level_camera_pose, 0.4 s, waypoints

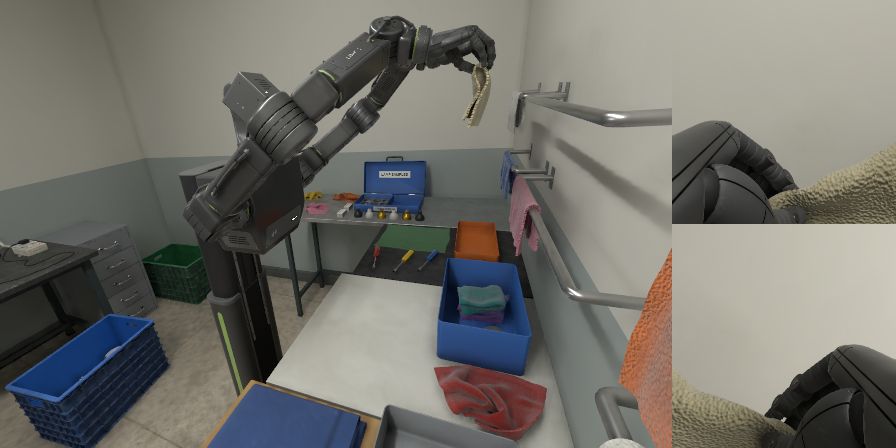R 297 -31 690, 67 74 -5, 70 -65 -29, 2, tips 13 32 103, 19 47 106, 4 47 105, -11 50 101, -22 42 92. L 360 -30 841, 51 74 -43, -70 65 28, 2, tips 13 -34 103, 17 -49 105, 3 -48 105, -11 -48 101, -23 -45 92. Base. Camera 1447, -4 38 93, 100 9 0
R574492423567574495570435471002t500500500i500500500m500500500r500500500l500500500 L590492460551574457430565528002t500500500i500500500m500500500r500500500l500500500 B500500500

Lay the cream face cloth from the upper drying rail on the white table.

R549525418556583500578447467000t502515494i498488496m500495498 L565525455540583461421553532001t501488494i500510496m500505498l500499500
